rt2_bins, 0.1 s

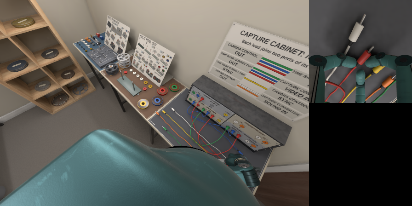R 405 -224 858, 0 0 -100, -100 7 0, 20, tips 0 -18 136, 16 9 136, -16 9 136. Base. Camera 81 48 1614, 40 37 -84, 68 -73 0

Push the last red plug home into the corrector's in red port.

0 128 128 128 128 128 128 232 128 129 128 127 127 128 129 127 128 128 128 128
